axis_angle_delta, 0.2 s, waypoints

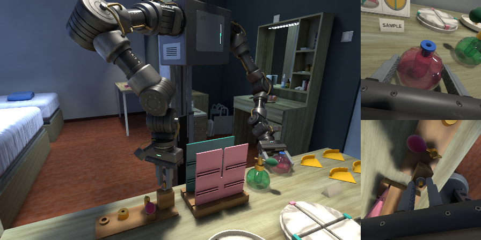R 329 -485 90, 0 0 -100, -96 -27 0, 23. L 518 -2 34, 69 -62 -37, -67 -74 0, 84. Base. Camera 749 -831 462, -68 68 -29, 71 70 -1

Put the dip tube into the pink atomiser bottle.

right position: 0.0 0.0 0.0; rotation: -0.05 -0.94 -0.35 0.3; gripper: 0.0
left position: 0.0 0.0 0.0; rotation: 0.97 -0.15 0.20 0.4; gripper: 7.4
base: 0.0 0.0 0.0
